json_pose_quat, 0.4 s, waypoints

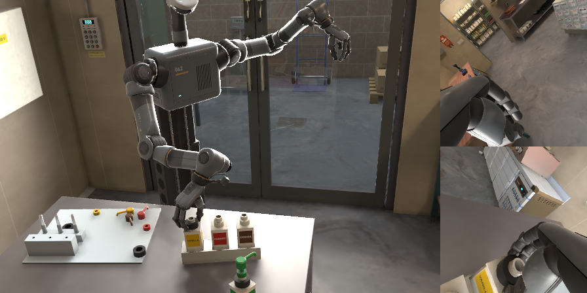R 582 -331 1021, 1 0 -100, -1 -100 0, 41, tips 10 17 123, 26 74 125, 6 74 125, -14 43 56. L 426 538 1379, 0 0 -100, -90 -44 0, 5, tips 17 -36 124, 24 -57 125, 6 -57 125, -13 -40 67. Base. Camera 1710 -928 1906, -76 49 -43, 57 82 -7
{"right": {"position": [0.582, -0.331, 1.021], "rotation": [0.001, 1.000, -0.003, 0.004], "gripper": 0.041, "thumb": [0.010, 0.017, 0.123], "index": [0.026, 0.074, 0.125], "middle": [0.006, 0.074, 0.125], "ring": [-0.014, 0.043, 0.056]}, "left": {"position": [0.426, 0.538, 1.379], "rotation": [0.000, 0.847, -0.531, -0.002], "gripper": 0.005, "thumb": [0.017, -0.036, 0.124], "index": [0.024, -0.057, 0.125], "middle": [0.006, -0.057, 0.125], "ring": [-0.013, -0.040, 0.067]}, "base": [0.000, 0.000, 0.000]}

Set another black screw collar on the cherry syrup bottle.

{"right": {"position": [0.583, -0.330, 1.021], "rotation": [0.001, 1.000, -0.004, 0.004], "gripper": 0.060, "thumb": [0.016, 0.009, 0.124], "index": [0.027, 0.084, 0.125], "middle": [0.006, 0.084, 0.125], "ring": [-0.014, 0.040, 0.065]}, "left": {"position": [0.427, 0.538, 1.379], "rotation": [0.000, 0.848, -0.531, -0.003], "middle": [0.006, -0.058, 0.125], "ring": [-0.013, -0.041, 0.067]}}
